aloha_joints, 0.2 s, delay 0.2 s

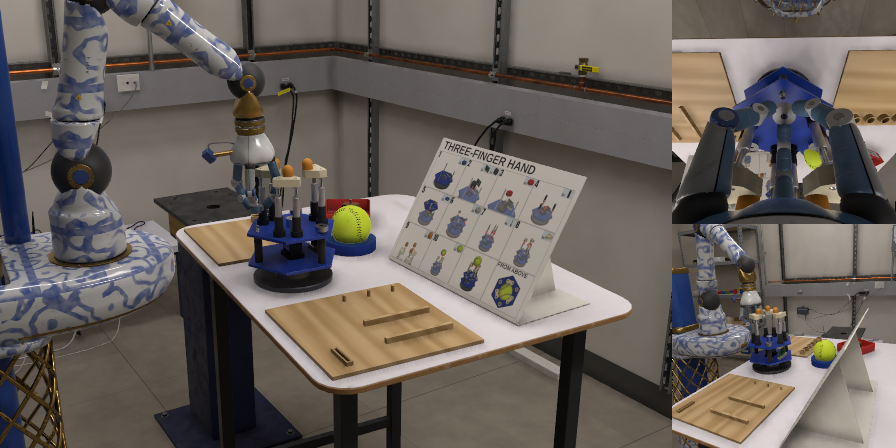R joints 12 2 -2 127 1 48 -73, 384 -76 178, 4 0 -100, 51 86 2, 22, tips 0 -19 146, 16 10 147, -17 10 146. Torso joints 562. Base. Camera -172 -1566 650, 42 85 -31, 89 -45 -1
[0.203, 0.039, -0.036, 2.219, 0.016, 0.844, -1.279, 0.16, 0.000, -0.019, 0.146, 0.016, 0.010, 0.147, -0.017, 0.010, 0.146, 0.562, 0.000, 0.000, 0.000]

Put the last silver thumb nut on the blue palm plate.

[0.203, 0.080, -0.038, 2.239, 0.010, 0.790, -1.285, 0.05, 0.000, -0.011, 0.143, 0.005, 0.003, 0.141, -0.007, 0.004, 0.142, 0.562, 0.000, 0.000, 0.000]
